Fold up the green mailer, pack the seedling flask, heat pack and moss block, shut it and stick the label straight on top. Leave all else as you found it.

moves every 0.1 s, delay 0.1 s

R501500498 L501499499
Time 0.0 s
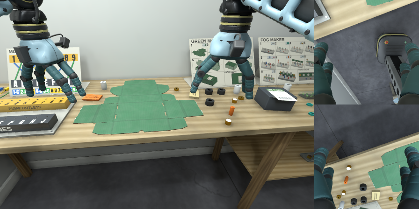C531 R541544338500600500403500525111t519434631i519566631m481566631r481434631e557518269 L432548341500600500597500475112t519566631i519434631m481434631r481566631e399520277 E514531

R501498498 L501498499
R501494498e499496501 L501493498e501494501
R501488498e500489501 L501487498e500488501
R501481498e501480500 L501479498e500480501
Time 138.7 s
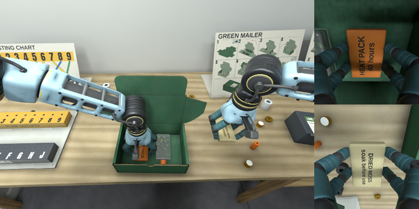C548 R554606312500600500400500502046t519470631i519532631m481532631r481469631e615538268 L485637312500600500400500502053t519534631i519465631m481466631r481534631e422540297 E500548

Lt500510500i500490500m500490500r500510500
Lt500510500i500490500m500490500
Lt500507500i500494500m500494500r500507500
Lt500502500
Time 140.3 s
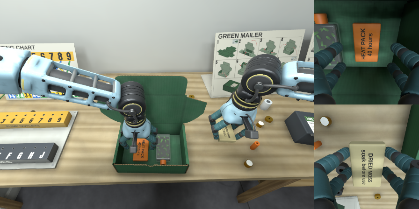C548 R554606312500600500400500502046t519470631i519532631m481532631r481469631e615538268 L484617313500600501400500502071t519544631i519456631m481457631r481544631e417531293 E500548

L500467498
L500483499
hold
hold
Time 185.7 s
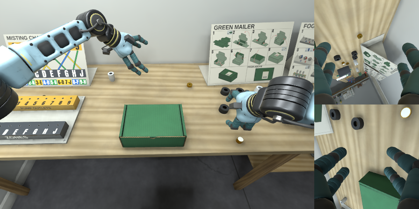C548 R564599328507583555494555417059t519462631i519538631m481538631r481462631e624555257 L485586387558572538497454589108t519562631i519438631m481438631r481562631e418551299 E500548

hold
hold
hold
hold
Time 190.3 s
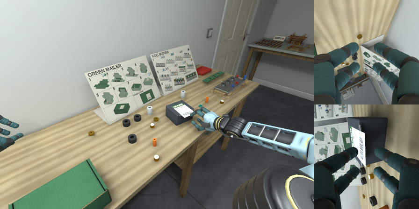C535 R548627396453541578521591465024t519480631i519520631m481520631r481480631e605572290 L383592335518572567439455565022t519519631i519481631m481481631r481519631e393556224 E459535

hold
R500500499
hold
hold
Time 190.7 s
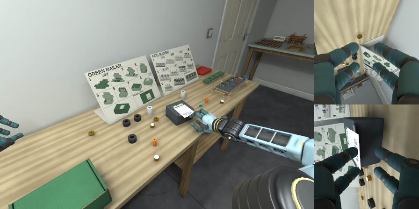C535 R548628397453541578521591465024t519480631i519520631m481520631r481480631e604573291 L383592335518572567439455565022t519519631i519481631m481481631r481519631e392556224 E459535

hold
R497499505
R494499511501501500500
R491499518
R489499520
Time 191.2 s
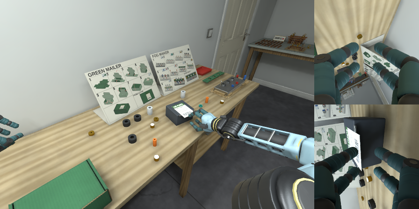C535 R547628399453541578521591465024t519480631i519520631m481520631r481480631e603575294 L383592335518572567439455565022t519519631i519481631m481481631r481519631e392556224 E459535

R490498518
R492498513
hold
hold
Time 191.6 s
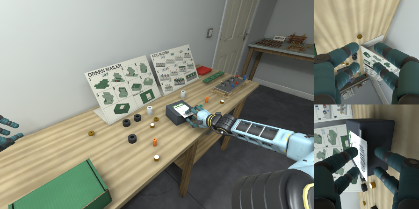C535 R543628405453541579521591465024t519480631i519520631m481520631r481480631e601576298 L383592335518572567439455565022t519519631i519481631m481481631r481519631e393556224 E459535

R500498499
hold
hold
R500499499 E508503
E532513
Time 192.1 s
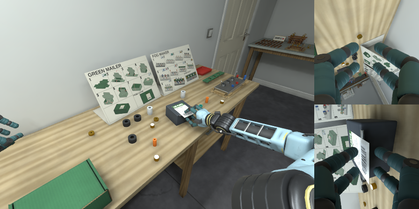C535 R544628406454541579520591465024t519480631i519520631m481520631r481480631e601576298 L384592336519572567439455565022t519519631i519481631m481481631r481519631e392556224 E459535

E565526
E599539
E620547
E625548
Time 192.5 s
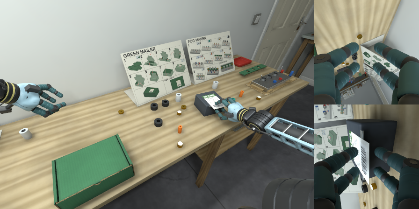C542 R600625382482541590508591460024t519480631i519520631m481520631r481480631e619573262 L426589369540572557464455582022t519519631i519481631m481481631r481519631e398553261 E478542

E610543
E580531
hold
hold
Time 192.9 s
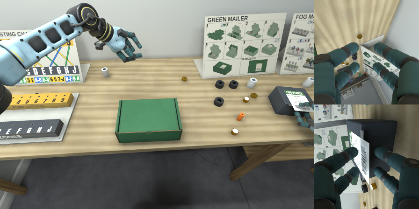C551 R653621332519541589492591460024t519480631i519520631m481520631r481480631e623569214 L487585388559572537499455589022t519519631i519481631m481481631r481519631e419550300 E501551

hold
hold
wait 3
Rt500505500i500496500m500495500r500505500
hold
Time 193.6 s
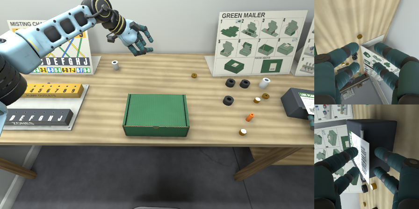C552 R654621330520541589491591460020t519482631i519518631m481518631r481482631e623569213 L489585388559572536500455589022t519519631i519481631m481481631r481519631e420549301 E502552

Rt500505500i500496500m500495500r500505500
Rt500505500i500496500m500495500r500505500
Rt500505500i500496500m500495500r500505500
Rt500505500i500496500m500495500r500505500
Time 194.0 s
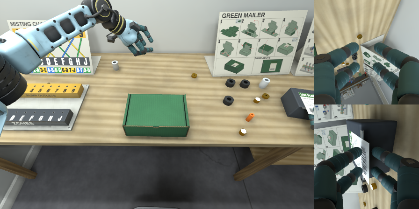C552 R654621330520541589491591460011t519487631i519514631m481513631r481487631e623569213 L489585388559572536500455589022t519519631i519481631m481481631r481519631e420549301 E502552

Rt500505500i500496500m500495500r500505500
Rt500505500i500496500m500495500r500505500
Rt500505500i500496500m500495500r500505500
Rt500500499i500496500m500495500r500503500
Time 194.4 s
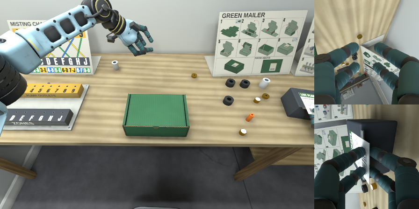C552 R654621330520541589491591460002t519492632i519510631m481508631r481491632e623569213 L490585388559572536500455589022t519519631i519481631m481481631r481519631e420549301 E502552

Ri500496501r500500499
Rt500499499i500496500m500500499r500500499
Rt500502499i500499499m500496498r500505498
Rt500507498i500493496m500491496r500512496
Rt500510496i500488493m500485493r500517492
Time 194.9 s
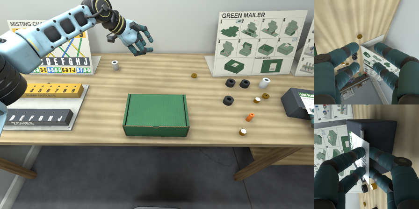C552 R654621330520541589491591460000t519492631i519507631m481507631r481492631e623569213 L490585388559572536500455589022t519519631i519481631m481481631r481519631e420549301 E502552

Rt500511495i500486492m500483491r500518491
R499499498i500486493 L498500497500500501500
R498498497t500509496 L497501494499499502500
R498497493m500484492 L495502488497499505500
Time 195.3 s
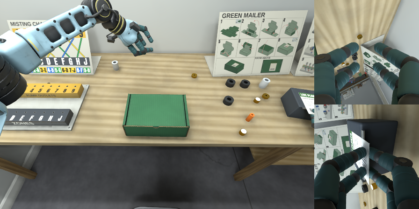C552 R654621330520540589491591461000t519493630i519506630m481505631r481493631e623569213 L489585387558573536500455589022t519519631i519481631m481481631r481519631e419549300 E502552

R496494489 L492504480494498508500
R495489483 L488506472491498512500
R494483477499500500500 L486508464489497514500
R495476476498500500500 L484509459488497517500
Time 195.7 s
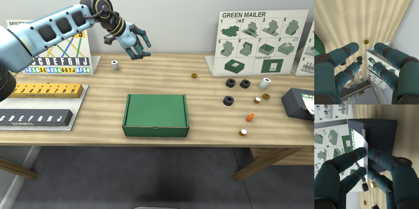C552 R653617325520541589491591460000t519493630i519505630m481504631r481493631e622567208 L486588378547583530503465593022t519519631i519481631m481481631r481519631e416546299 E502552

R496471482497500501500 L484511459487497518500
R497465487495500501500 L484513461486497519500
R497459491494500502500 L484513461486497519500
R491457496493499502500e500438507 L484512460486497519500
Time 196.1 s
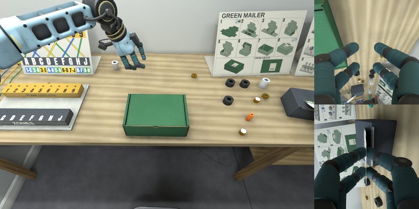C552 R653608320520546587490589455000t519493630i519505630m481504631r481493631e621553204 L481592366529594520505478597022t519519631i519481631m481481631r481519631e414541297 E502552

R483460501493499502500e498450507 L483511459486497519500
R471470506494498501500e498476503 L484511461487497518500
R460481511496499501500e500503499 L486510465488498516500
R449492515498499500500e503520499 L489509472491498513500
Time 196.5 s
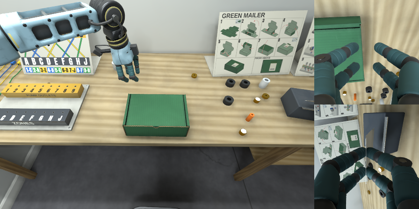C552 R645597322518553583489585449000t519493630i519505630m481504631r481493631e621542205 L475596354509599507505493600022t519519631i519481631m481481631r481519631e415538297 E502552

R441499518499499500500e506527506 L493506479493499509500
R436502520500498500500i500489494r500517491 L495503487495499506500
R434503521501498500500
R433504521 L498500497
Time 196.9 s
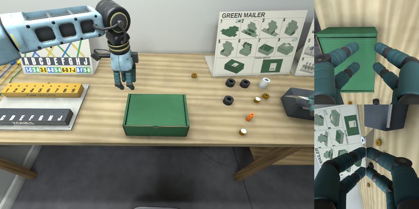C552 R625597328517553583489585448000t519493630i519505630m481504631r481493631e623550208 L473597348501600500504500600022t519519631i519481631m481481631r481519631e415537297 E502552

R433504521501498500500
R433504521
R433504520501498500500
R433505520
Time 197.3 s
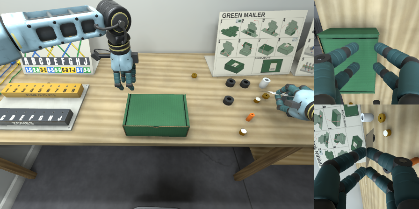C552 R602599336516553584490585448000t519494630i519505630m481504631r481493631e627554222 L473597348500600500504500600022t519519631i519481631m481481631r481519631e416537297 E502552

R433505520501498500500
R433505519
R432504517500498500500
R432502512500498500500e484504568
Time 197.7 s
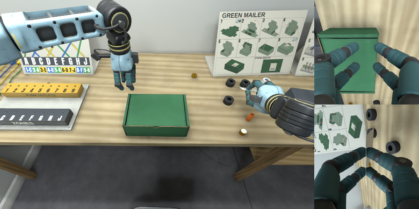C552 R580601342514552584491585449000t519494630i519505630m481504631r481493631e626556244 L473598348500600500504500600022t519519631i519481631m481481631r481519631e416537297 E502552

R431501506500497500500e480502564
R431499499501496500500e475500560
R431498493501496500500
R432496489501496500500
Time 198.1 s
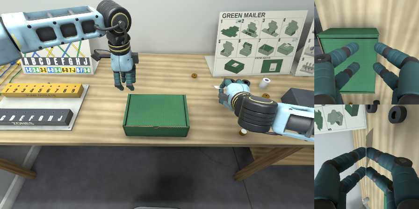C552 R557602344511552585493586449000t519494630i519505630m481504631r481493631e619557265 L473598348500600500504500600022t519519631i519481631m481481631r481519631e416537297 E502552

R432495486500496500500
R432494485500496500500e454505551
R432494482500496500500
R433493480501496500500e446498545
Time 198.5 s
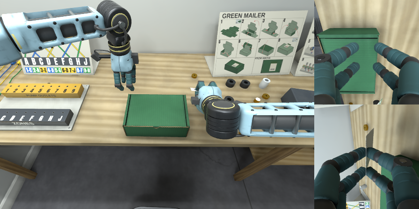C552 R532599338508551586496586449000t519494630i519505630m481504631r481493631e605559282 L473598348500600500504500600022t519519631i519481631m481481631r481519631e416537297 E502552

R434492478e441489542
R438492478501497500500e437476537
R444492479501497500500e440471528
R455493482501497500500e450472519
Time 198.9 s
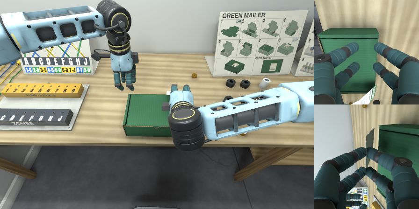C552 R513597332505550586497586450000t519494630i519505630m481504631r481493631e584553295 L473598348500600500504500600022t519519631i519481631m481481631r481519631e416537297 E502552

R467495486e464479512
R480496491e478487506
Re488494502
Ri500490495r500518491
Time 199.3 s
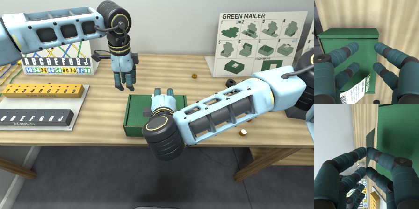C552 R504597329504550587498587450000t519494630i519505630m481504631r481493631e574548298 L473598348500600500504500600022t519519631i519481631m481481631r481519631e416537297 E502552

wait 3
R500500499
hold
hold
R501500499
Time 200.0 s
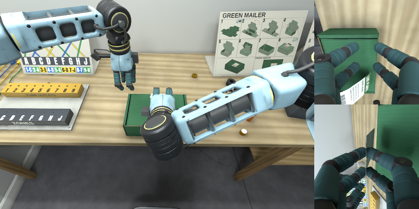C552 R504596329504550587498587450000t519494630i519505630m481504631r481493631e573547298 L473598348500600500504500600022t519519631i519481631m481481631r481519631e416537297 E502552

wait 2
R501506498500498500500e504498500 L514504498
R501512498500496500500e502496499 L528508497
R501518496500494500500e500495499 L546513497
R502522495500494500500e501496500 L557516497
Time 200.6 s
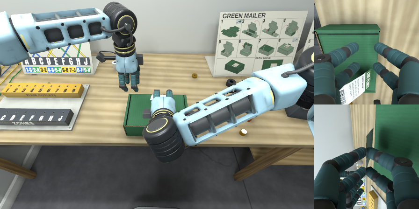C552 R504599329501550587500587450000t519494630i519505630m481504631r481493631e574546298 L481600347500600499504501600022t519519631i519481631m481481631r481519631e422538299 E502552

R501522493e495496501 L563518496501499500500
R501521492499498500500e490497501 L562520495
R500520491497499500500e490499501 L548523492503499499500
R500519491495500500500 L532525490506500499500
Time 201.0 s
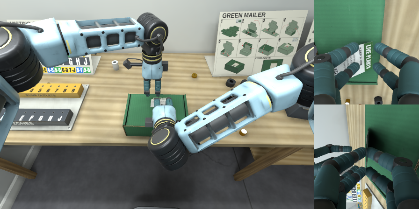C552 R504607326497550586502586450000t519494630i519505630m481504631r481493631e571545298 L500606346499600500503500600022t519519631i519481631m481481631r481519631e438541302 E502552

R500518493491500500500 L515525489507500499500
R499516495488500500500 L506523491506500499500
R499511498486500499500 L501518494
R500508499486500499500 L500514497
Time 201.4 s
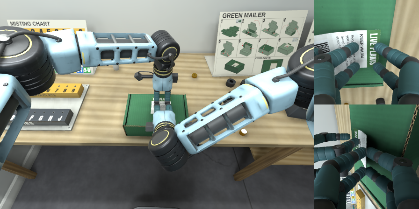C552 R504613325498560580502580440000t519494630i519505630m481504631r481493631e572547298 L505615344500600506503494600022t519519631i519481631m481481631r481519631e439543303 E502552

R500504499490500500500 L500510498
L500509499
Ri500490496m500484491
hold
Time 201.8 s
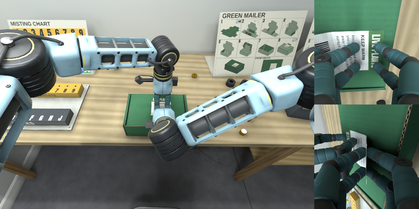C552 R504614325498567574502574433000t519494630i519506630m481505631r481493631e574547299 L505616344500600506503494600020t519519631i519483630m481482630r481519631e439544304 E502552

R500499499
hold
Li500497502m500498502
hold
Lm500497502
Li500496502
Rt500504498i500495498m500492496r500509496
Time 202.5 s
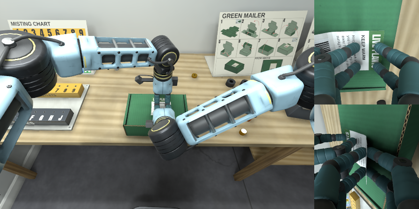C551 R504614325498567574502574433000t519494630i519506630m481505631r481493631e574547299 L505616344501600506503494600020t519519631i519482630m481482630r481519631e440545304 E502552

Rt500499500i500501500m500499500r500499500
Rt500498500i500502500m500502500r500498500 Li500495502m500496502
Rt500496500i500504500m500504500r500496500
Rt500489500i500511500m500514499r500489499
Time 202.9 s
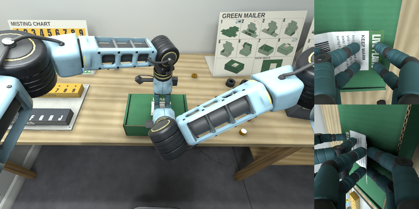C551 R504614325498567574502574433000t519491630i519508630m481507631r481491631e574547299 L505616344501600506503494600020t519519631i519482630m481482631r481519631e440545304 E502552

Rt500480501i500520501m500526499r500481500
Rt500483501m500526498 Li500494503m500496502
Rt500486501m500522497 Lm500496502
Rt500488501i500510501m500521498r500490501
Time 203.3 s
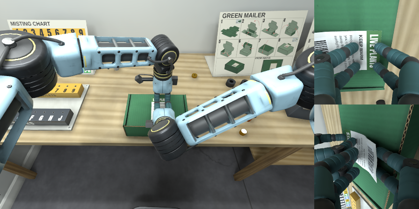C552 R504614325498567574501575433025t519479630i519520630m481522629r481479630e574547298 L505616344501600505502495600023t519519631i519480631m481481632r481519631e440545303 E502552

Rt500487501i500511501m500521499r500490501 Li500497502m500496501
Rt500487501i500511501m500520500r500489501
Rt500486502i500513501m500521501r500489501 Li500498501
Rt500486501i500514501r500488500
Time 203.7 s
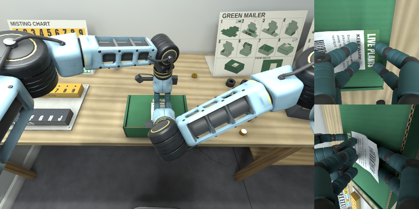C552 R504614325498567575501575433029t519476630i519522630m481524628r481476630e574547298 L505616344500600504502496600024t519519631i519479632m481481632r481519631e440545303 E502552

R500500500t500486502i500515502m500522502r500488501 Li500499501m500497500
Rt500485502i500516502m500523503r500488501 Li500499500
R500499501t500485502i500517502r500488502 Li500499500m500497499
R500499501t500484502i500517502m500524503r500487502 Li500501500
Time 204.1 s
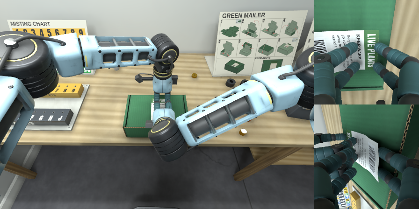C552 R504614324498567574501574433033t519475630i519524630m481525629r481475630e574547298 L505616344501600504502496600024t519519631i519479632m481482632r481519631e440545304 E502552

R500499500i500518501
R500498499501499499500t499484501i500518502m500524502r500486501 Li500501500m500495500
R500496496502500499500t499484501i500518502m500525502 Li500501500m500494500
R500494492503500499500t500483501r500486501
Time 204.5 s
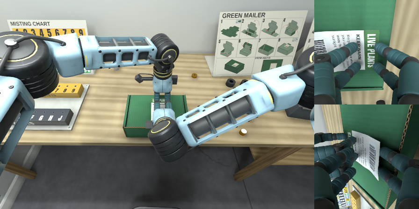C552 R504613323498566575502575434038t518473631i519528631m481528631r481473631e574547298 L505616344501600503502497600023t519519631i519480631m481482631r481519631e440545304 E502552

R500493489505500500500i500516501 Li500501500
R502494487505500500500
R505494484504500500500i500508500m500515499r500498500 Lm500494501
R514492484499501500500t500501500i500505500m500510499r500507499e509492497
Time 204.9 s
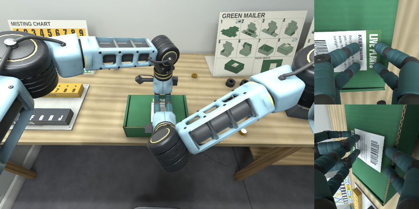C551 R505610319498562578502578438062t519458632i519537632m481545632r481461632e573546299 L505616344500600505502495600021t519519631i519482630m481482630r481519631e440545304 E502552

R526488488491503500500t500511500i500503501m500491500r500510500
R539485496484505500500t500513500i500494500m500482500r500509500 L499505500i500498502m500494502
R547484503480505499500t500510499i500489499m500482499 L499501500
R553484509479503500500i500489499m500488499 L499496500499500500500m500493502
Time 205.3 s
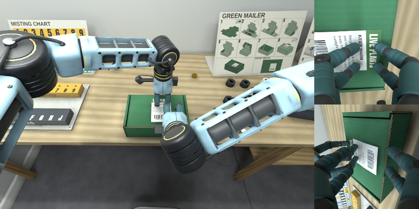C552 R518605317501575567499567425047t519471631i519533632m481532631r481471631e586542294 L505616344500600506502494600021t519519631i519482631m481480630r481519631e439545304 E502552

R557484513479502500500 L500491499497500500500i500498502m500494502
R560484514479501501500t500501500e564493449 L499487494496500500500
R561484514479500500500 L499486486m500502500
R556484513481500500500 L499490477500500500500i500501499m500504499
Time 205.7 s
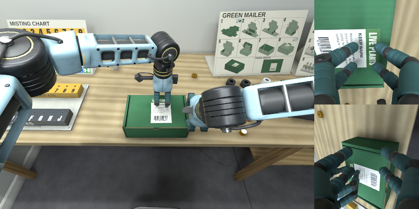C552 R535601320501587549498549413040t519472631i519529631m481529631r481472631e608539277 L504613342500600502502498600023t519519631i519480632m481476632r481519631e438543303 E502552

R548487512484500500500 L498495471502500500500m500505499
R535491509488501500500 L498501474503500500500
R519495505 L498509481
L498513490
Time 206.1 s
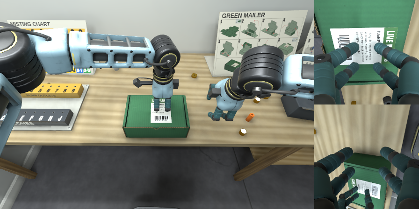C552 R549598324500594534497534406040t519472631i519528631m481528631r481472631e615541268 L504614333500600506502494600022t519519631i519481631m481480631r481519631e435541303 E502552

L499513495
L499511498
L499509498
L499506499
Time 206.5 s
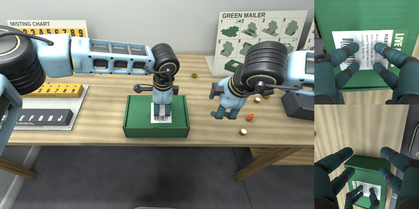C552 R549598324501594534497534406040t519472631i519528631m481528631r481472631e615541268 L504617333500600505502495600022t519519631i519481631m481481631r481519631e435542303 E502552

hold
L499504500
Li500498501
Lm500499501
hold
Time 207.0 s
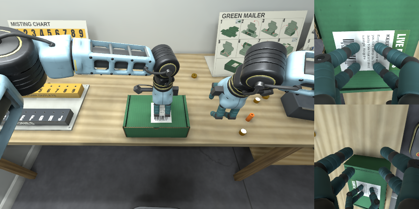C552 R549598324501594534497534406040t519472631i519528631m481528631r481472631e615541269 L504617333500600505502495600021t519519631i519482630m481482631r481519631e435543303 E502552

Li500497501m500498501
hold
Li500497502
hold
L499502500t500514500i500483501m500484501r500512500
L499499500t500520500i500472500m500474500r500519500
L499494499500500500500t500517500i500469500m500471500r500518500
L499486498499500500500i500473499m500475499e501492499
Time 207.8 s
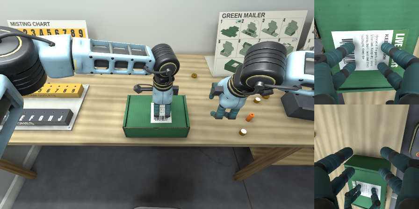C552 R549598324501594534497534406040t519472631i519528631m481528631r481472631e615541268 L504617333500600504502496600056t519535631i519463631m481463631r481533631e435543303 E502552

L493478498497500500500i500490499m500491499
L484473496496500500500i500504500m500504500
L469474494496500500500i500510501m500509501
L455476491
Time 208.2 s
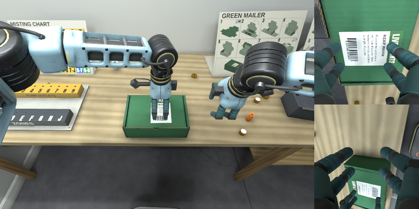C552 R549598324501594534497534406040t519472631i519528631m481528631r481472631e615541268 L500609332500600501502499600065t519538631i519456631m481457631r481538631e430539302 E502552

L444479489
L438480487i500503500m500502500
L437481486
L437481486
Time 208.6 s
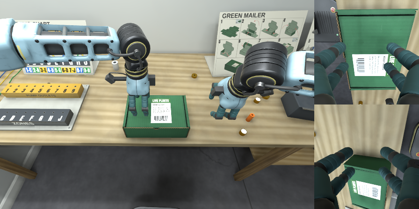C552 R549598324501594534497534406040t519472631i519528631m481528631r481472631e616541268 L479601328501600501502499600060t519538631i519462631m481461631r481538631e412535295 E502552

L438481486
L438481487e452498464
L442483487e459500465
L450485489e466502468
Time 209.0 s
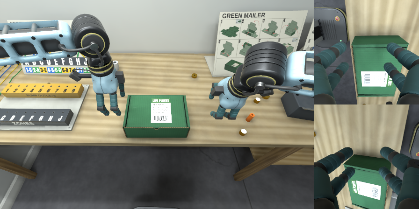C552 R549598324501594534497534406040t519472631i519528631m481528631r481472631e616541268 L459595324501600501502499600060t519538631i519462631m481462631r481538631e396535283 E502552

L464489492e477503477
L480494495
hold
L498499499
